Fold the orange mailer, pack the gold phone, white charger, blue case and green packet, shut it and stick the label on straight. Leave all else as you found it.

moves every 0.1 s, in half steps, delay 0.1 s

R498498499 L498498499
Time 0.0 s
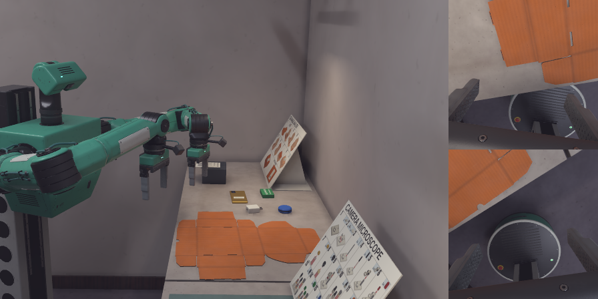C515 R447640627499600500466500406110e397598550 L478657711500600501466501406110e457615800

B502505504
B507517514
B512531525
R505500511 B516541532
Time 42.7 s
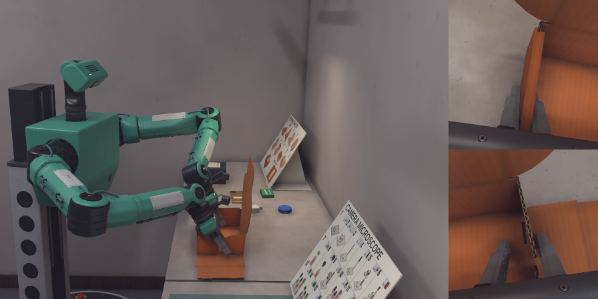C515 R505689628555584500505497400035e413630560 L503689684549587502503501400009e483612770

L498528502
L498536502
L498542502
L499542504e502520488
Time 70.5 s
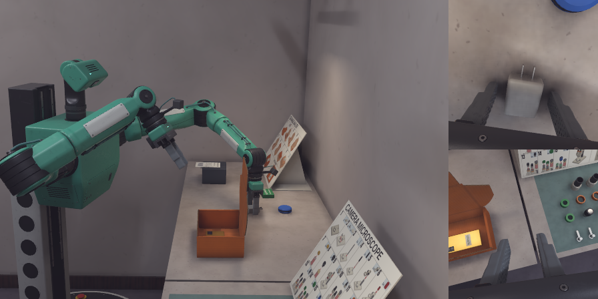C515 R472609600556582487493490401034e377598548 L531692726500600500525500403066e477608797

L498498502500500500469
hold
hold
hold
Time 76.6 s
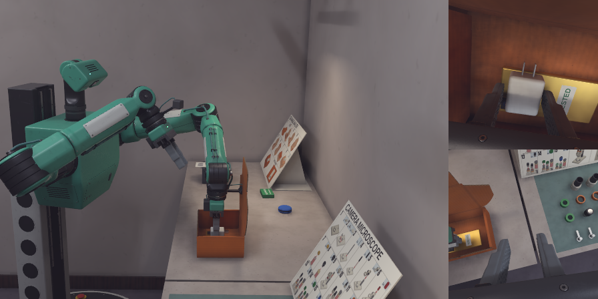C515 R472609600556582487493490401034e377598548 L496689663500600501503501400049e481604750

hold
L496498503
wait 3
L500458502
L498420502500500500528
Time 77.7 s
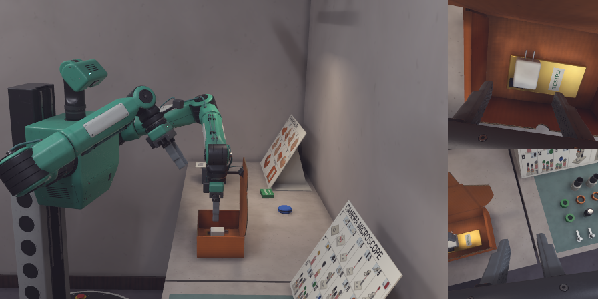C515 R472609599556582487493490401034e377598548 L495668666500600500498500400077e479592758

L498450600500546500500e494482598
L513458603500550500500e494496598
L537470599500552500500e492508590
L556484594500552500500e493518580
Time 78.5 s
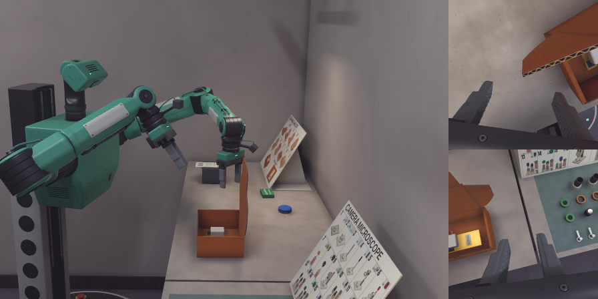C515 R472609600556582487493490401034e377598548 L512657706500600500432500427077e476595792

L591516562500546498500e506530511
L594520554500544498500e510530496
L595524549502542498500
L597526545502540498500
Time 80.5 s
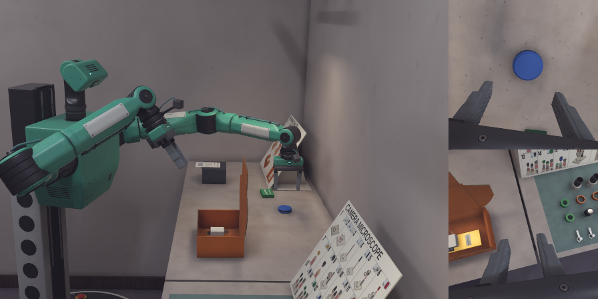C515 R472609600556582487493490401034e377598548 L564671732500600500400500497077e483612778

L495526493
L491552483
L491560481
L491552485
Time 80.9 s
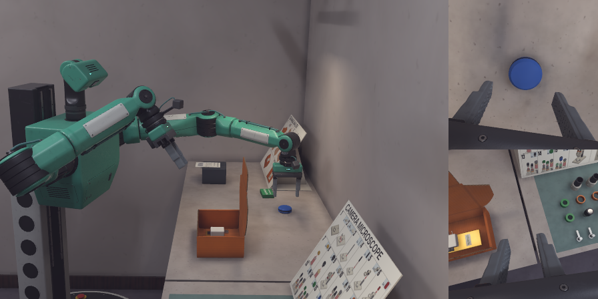C515 R472609600556582487493490401034e377598548 L563680729500600500400500497077e483616777

L494546491e502522486
L495538497
L498534500
L498532500
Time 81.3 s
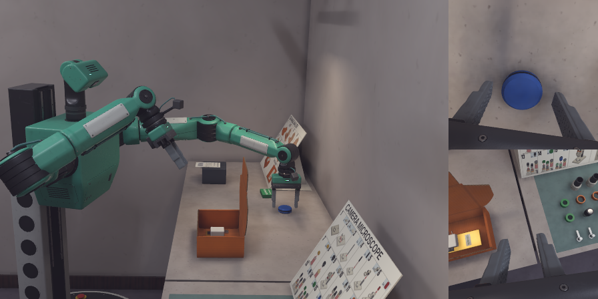C515 R472609600556582487493490401034e377598548 L562689728500600501400500497077e484621776

L498520502
hold
hold
L498496500500500500472
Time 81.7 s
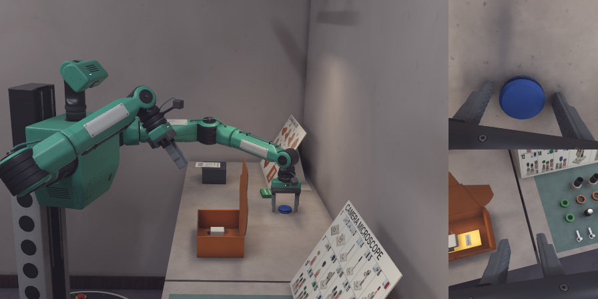C515 R472609600556582487493490401034e377598548 L562692728500600500400500497077e484622776

hold
hold
hold
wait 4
L497498505
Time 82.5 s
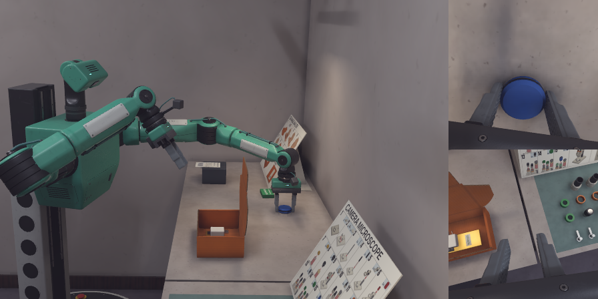C515 R472609600556582487493490401034e377598548 L562692728500600501400500497053e484622775

hold
hold
hold
L496468501
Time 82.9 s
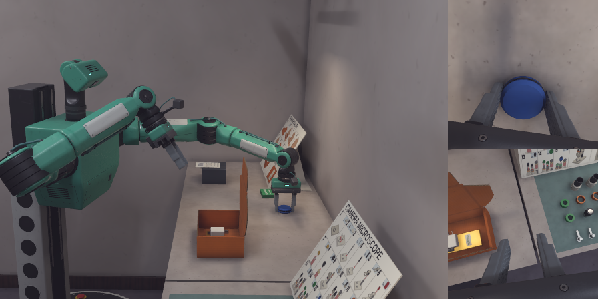C515 R472609600556582487493490401034e377598548 L562692728500600501400500497053e484622776

L492436499500498500500
L476418492500490500500e496456513
L455418483500484500500e492448526
L441418475498478500500e489446530
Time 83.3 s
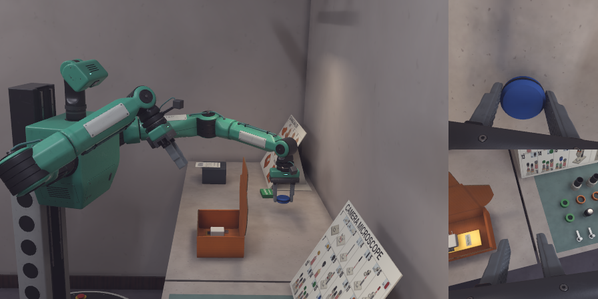C515 R472609600556582487493490401034e377598548 L557677726501600501401501490053e482613781

L432418471498474500500
L430416469500472502500
L430418469500472502500
L430418467500472502500
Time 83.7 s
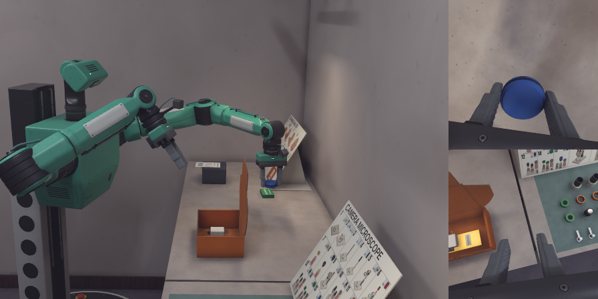C515 R472609600556582487493490401034e377598548 L543659719501600500405501470053e479602787

L428420467500472502500e487452504
L427422463498472502500e486450498
L426426459498470500500
L426432453500468500500
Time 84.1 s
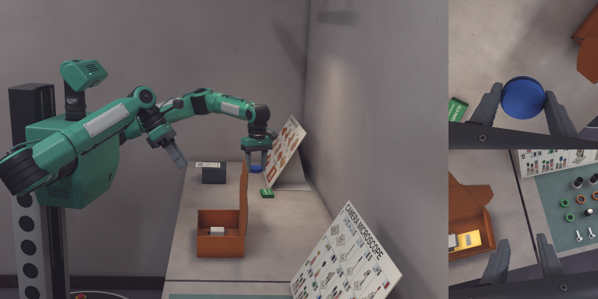C515 R472609600556582487493490401034e377598548 L528643710501600500414501450053e476591788

L425438449500468502500
L424448442500466502500
L423458436500464502500e492460461
L423472427500464502500e492464453
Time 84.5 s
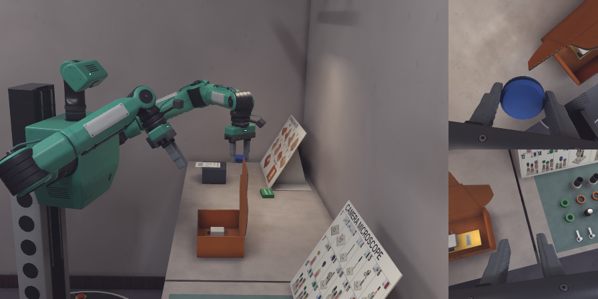C515 R472609600556582487493490401034e377598548 L512631697500600501429501429053e474582782

L427488423498464500500e497474444
L436506417498462500500e500484435
L443520414498460500500e500490425
L458540414500460500500e503502420
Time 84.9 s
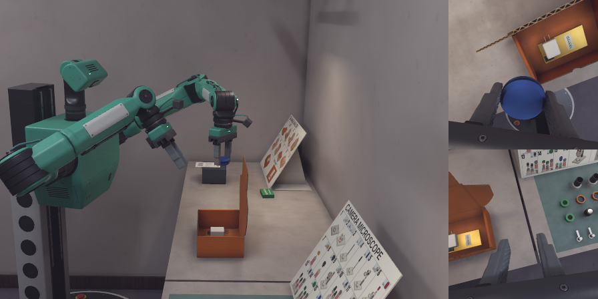C515 R472609600556582487493490401034e377598548 L498632679500600500452500412053e473577768

L470554418500462500500e507516420
L483568424498464500500e508526424
L495576430498466500500e506532428
L503580435498468500500e506540428
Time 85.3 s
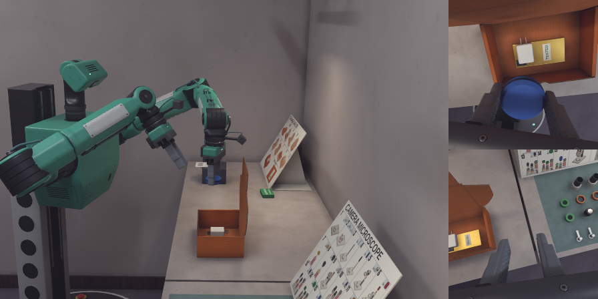C515 R472609600556582487493490401034e378598548 L494647661500600501479501402053e474581751

L508582438498470500500e506546428
L510584440498470500500e505552428
L511578443500472498500e499550431
L507548466500484498500
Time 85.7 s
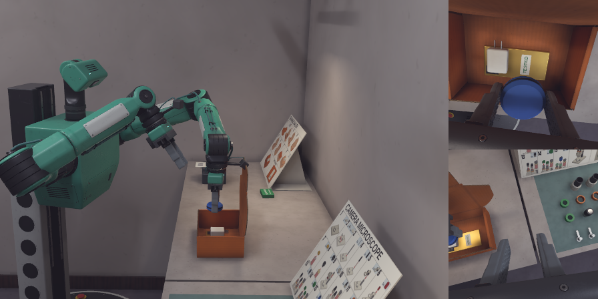C515 R472609600556582487493490401034e378598548 L496665647500600501501501400053e475591736

L501514492
hold
hold
hold
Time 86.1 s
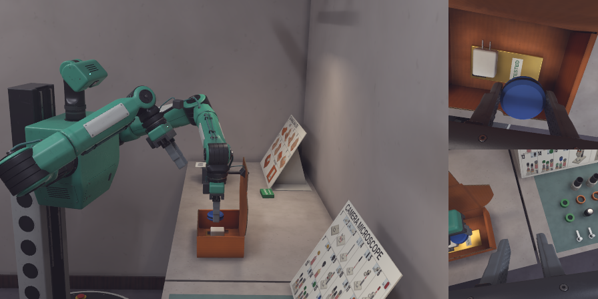C515 R472609600556582487493490401034e378598548 L496667646500600500503500400053e475593734

hold
L502534500500498500500
L504568497
L502584500e508548485
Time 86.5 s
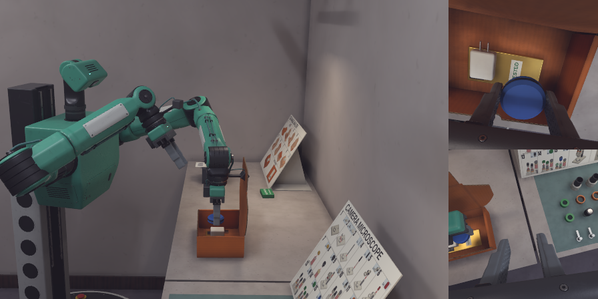C515 R472609600556582487493490401034e378598548 L497674645500600501504501400053e476597733

L500578502498500500500e506540489
L496558503e506536489
L498536502500500500510
L498516502
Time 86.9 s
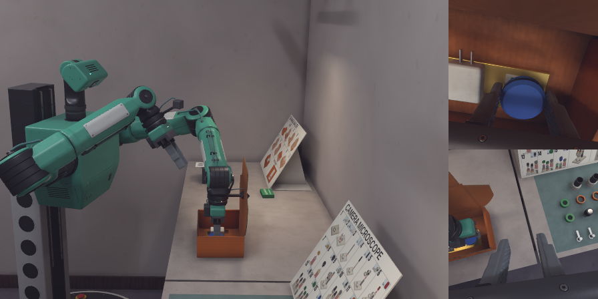C515 R472609600556582487493490401034e378598548 L497688645500600500504500400062e477604731

hold
hold
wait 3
L498460502
L498424502500500500503
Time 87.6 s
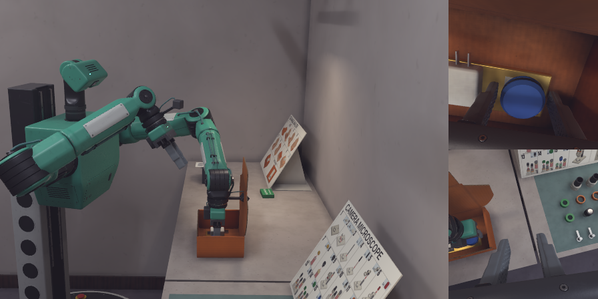C515 R472609600556582487493490401034e378598548 L497688645500600500504501400063e477603732

L497410509e492454511
L493420519500504500500e493454521
L486448553500516500500e505462554
L480478590500526500500e515474589
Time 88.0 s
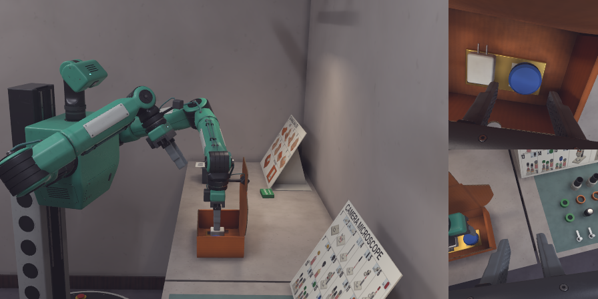C515 R472609599556582487493490401034e378598548 L496670648500600500501500400063e476593739

L477494607500528500500e515482603
L477498609500530500500e509484602
L483498608500530500500
L489498609500530500500
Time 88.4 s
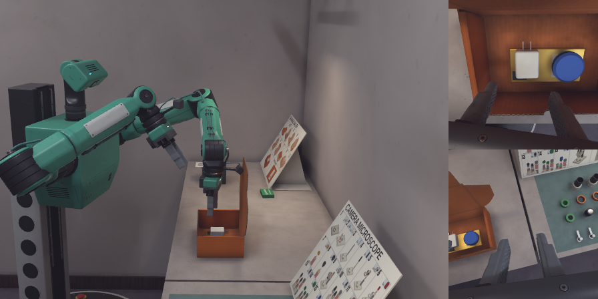C515 R472609600556582487493490401034e377598548 L492669671500600500479500402066e478589762

L502500609500532500500
L512500610500532500500e492506599
L520500608502532500500e485504596
L523498606502530500500e483512592
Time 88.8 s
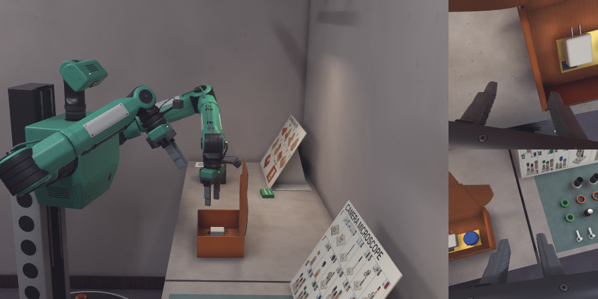C515 R472609600556582487493490401034e377598548 L493669694500600499457499410066e476589785

L531498604502530500500e480518590
L537498603500530500500e477520585
L541500603500530500500e474520579
L545500600502530500500e473520571
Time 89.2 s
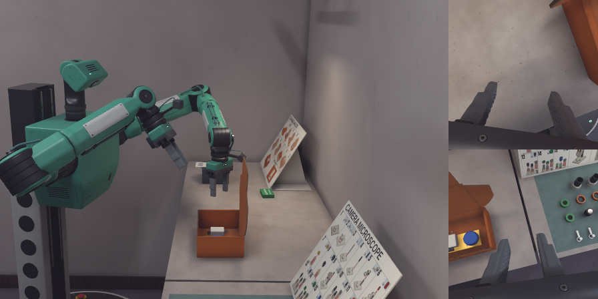C515 R472609600556582487493490401034e377598548 L500669717500600499437499422066e471593805

L548500596502530500500e474520563
L552500593500530500500e476522555
L555502590500530498500e479518544
L559502588502530498500
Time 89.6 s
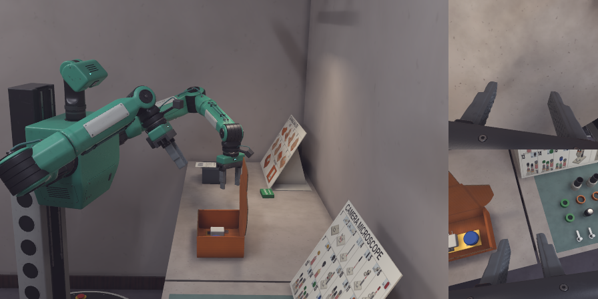C515 R472609600556582487493490401034e377598548 L511670738499600499421499439066e465597818

L563502585502530500500
L566502582500528500500
L569504578500528498500
L571502576500530498500e502512502
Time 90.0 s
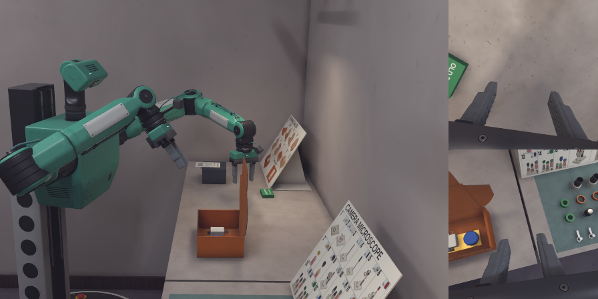C515 R472609600556582487493490401034e377598548 L525671756499600499410499457066e462602824

L573502575502530498500e507508493
L573502575502530498500e512512488
L573504575502530498500e516514483
L568502568500528498500
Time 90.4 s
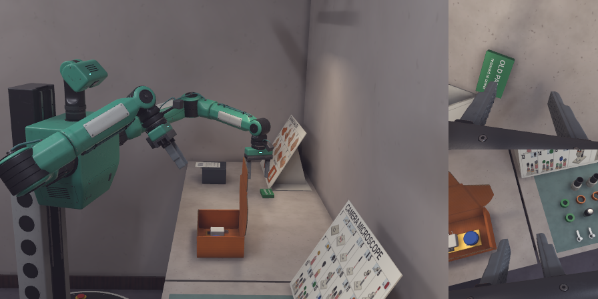C515 R472609600556582487493490401034e377598548 L541672773499600500402499479066e464605822

L541500542500516498500
hold
hold
L498498498
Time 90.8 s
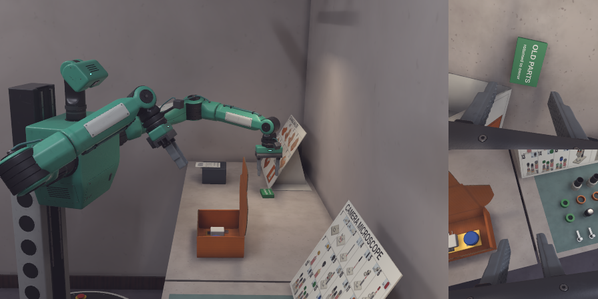C515 R472609600556582487493490401034e377598548 L549672781500600499401500489066e465606821

L497504496
L497532484502502500500
L495558470502504500500
L495566472500504500500
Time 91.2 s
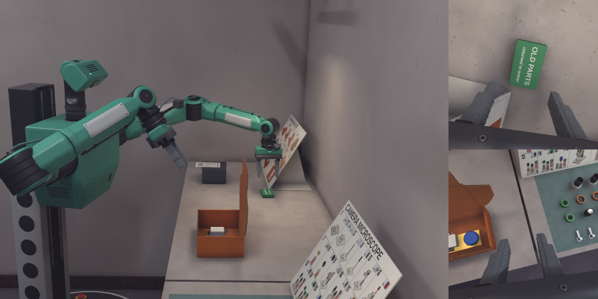C515 R472609600556582487493490401034e377598548 L548677778500600500401500490066e467609819

L497560480e512524486
L496552490500502500500e510516486
L495542497
L498524500
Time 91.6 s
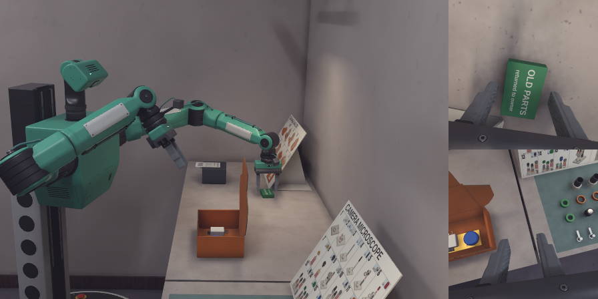C515 R472609600556582487493490401034e377598548 L548690775500600501400500492066e469613817

hold
hold
L498498500500500498497
L498498500
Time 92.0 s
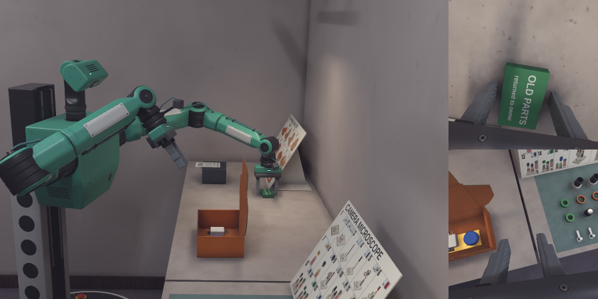C515 R472609600556582487493490401034e377598548 L548692775500600500400500492066e469614818

L498498500500500500497
hold
L498498500500500500497
hold
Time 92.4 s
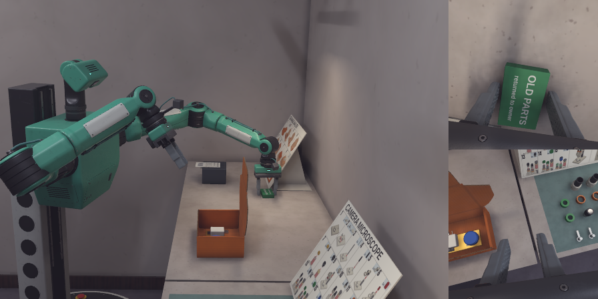C515 R472609600556582487493490401034e377598548 L548692775500600500400500492057e469614818

L498498500500500500497
hold
L498498500500500500497
hold
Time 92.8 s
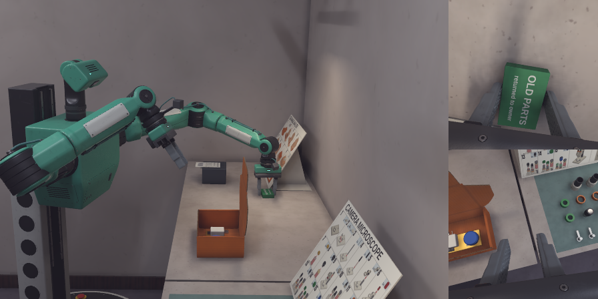C515 R472609600556582487493490401034e377598548 L548692775500600500400500492051e469614817

L498498500500500500497
hold
hold
L498498500500500500497
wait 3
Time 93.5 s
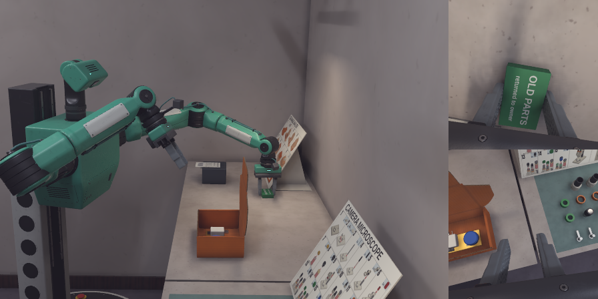C515 R472609600556582487493490401034e377598548 L548692775500600500400500492049e469614817

hold
L498498498
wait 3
L496466499
L491438493
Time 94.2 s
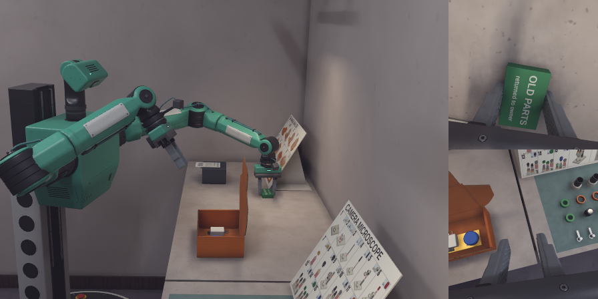C515 R472609600556582487493490401034e377598548 L548692774500600501400500492049e468613818

L469434473
L443446450e486468512
L427458439e487470510
L420466432500502500500e493478505
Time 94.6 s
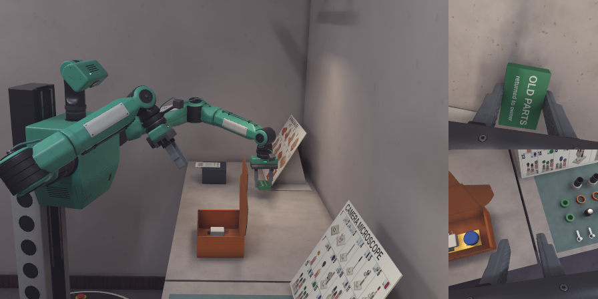C515 R472609600556582487493490401034e377598548 L540679767500600500400500492049e465606821

L419470428e494478501
L421470426
L421472424
L424474421500502502500
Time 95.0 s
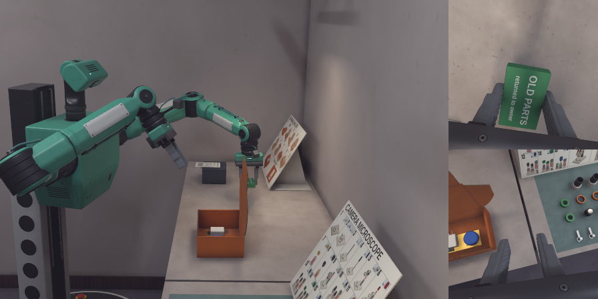C515 R472609600556582487493490401034e377598548 L523673751501600501400501493049e464602821

L428478419e517478467
L431482414e520478460
L435484409e524480449
L438488409498502500500e527482441
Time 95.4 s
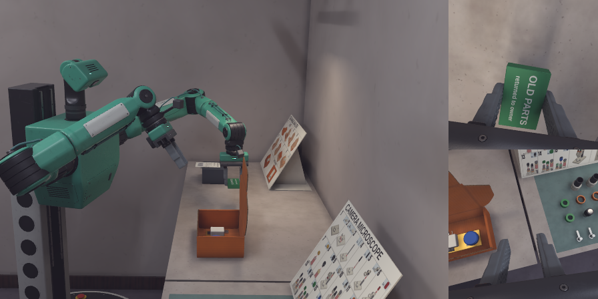C515 R472609600556582487493490401034e377598548 L508668732501600501400501493049e468597812

L444492406e529484432
L450496403e531486420
L455498400500502502500e531490416
L459498399e529494406
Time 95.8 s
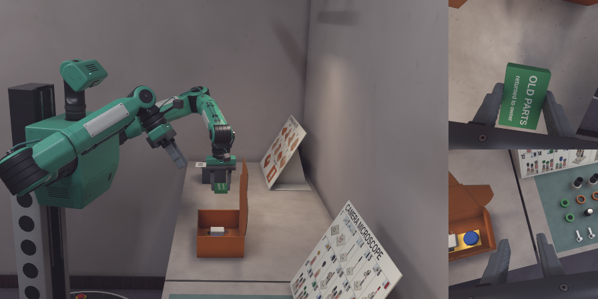C515 R472609600556582487493490401034e377598548 L497667711501600501400501494049e474593796

L467500396e525494405
L477498394e522500399
L487498395498502500500e518504398
L497500395e512508397
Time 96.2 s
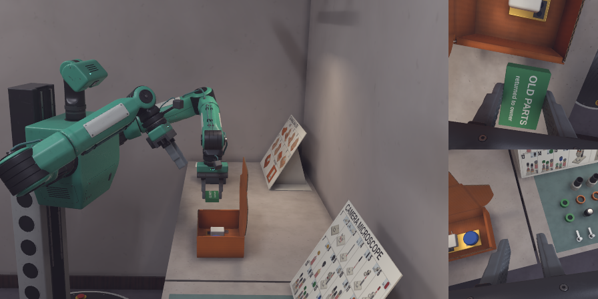C515 R472609600556582487493490401034e377598548 L491667688500600501400500495049e479592774

L509500395e507514395
L517498396e501514394
L524498397
L525498407500502498500
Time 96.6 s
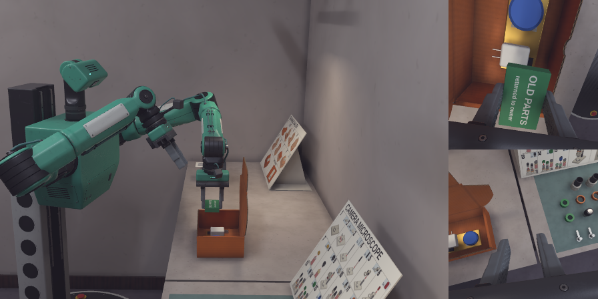C515 R472609600556582487493490401034e378598548 L493667664500600501400500496049e479595751

L515498445
L505498483
hold
hold
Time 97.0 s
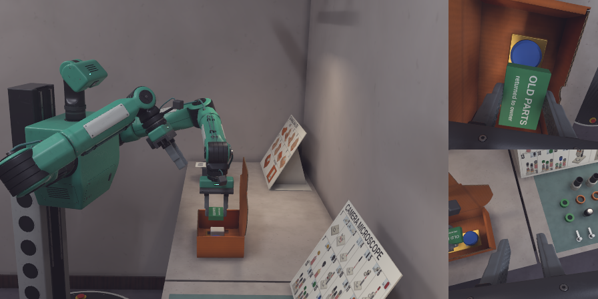C515 R472609600556582487493490401034e378598548 L496667653500600501400500497049e478597743

L499498504498500500500
L498498502
L500512502
L501538504498500500500
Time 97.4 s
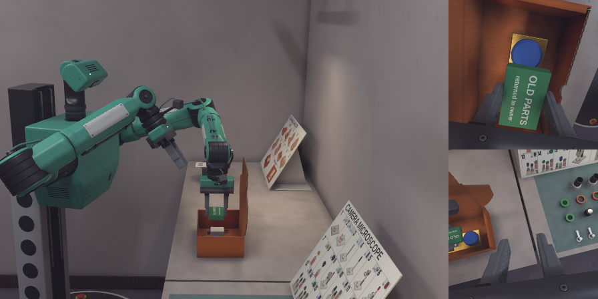C515 R472609600556582487493490401034e377598548 L496668654500600500400500497049e479598744

L501556504e506528497
L499556504
L498544502
L498532502
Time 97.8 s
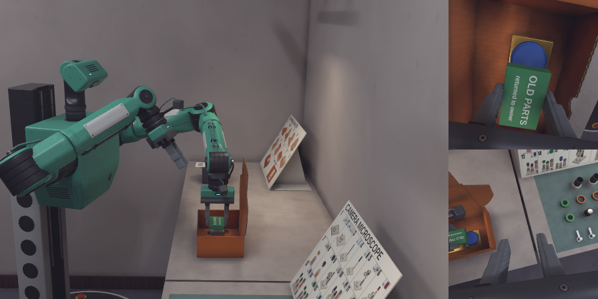C515 R472609600556582487493490401034e378598548 L497679654500600500400500497049e480604743

L498520502500500500510
L498508502
hold
hold
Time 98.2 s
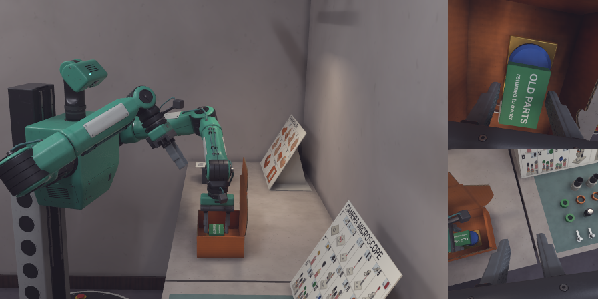C515 R472609600556582487493490401034e378598548 L497683654500600500400500497059e480605743

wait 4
L499498504
hold
hold
hold
L498462502
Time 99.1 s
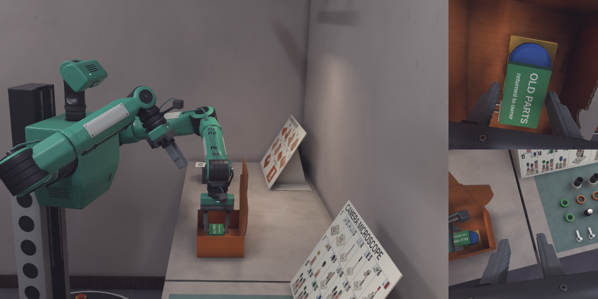C515 R472609600556582487493490401034e378598548 L497683654500600500400500497059e480605743

L498424502e493462505
L498406502e490454504
L498404502e488454504
L499400504e486452502
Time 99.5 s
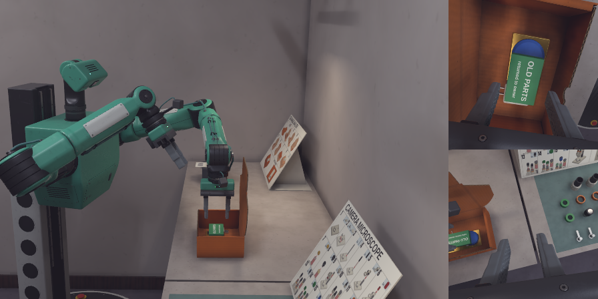C515 R472609600556582487493490401034e377598548 L497665654500600500400500497059e478596745

L498394502
L498396502
L498404502
L498440502e489474494
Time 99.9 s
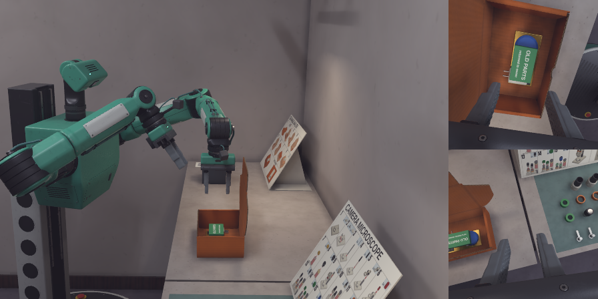C515 R472609600556582487493490401034e378598548 L497643654500600500400500497059e475586745

hold
L500498502
hold
hold
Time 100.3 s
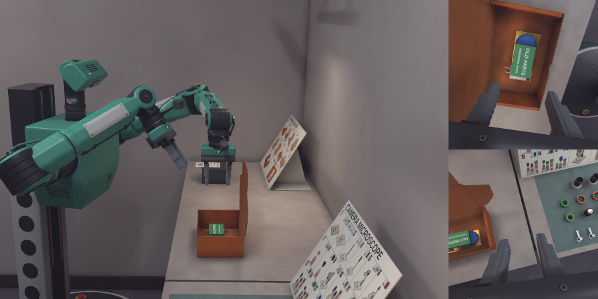C515 R472609600556582487493490401034e378598548 L497641654500600500400500497059e474584745

hold
R499498504
R500500514506500499500
R503502530516500499500
R504502548528500499500e504500501
R507500568542502499500e505496503
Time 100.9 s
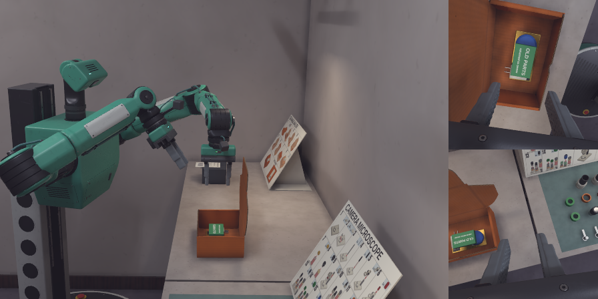C515 R473610604556582494493498400034e378598548 L497641654500600500400500497059e474585745

R506496586553504501500e507494503
R504490601566506505500e509496503
R502478611577508510500e509496503
R499464616585512514500e509498503
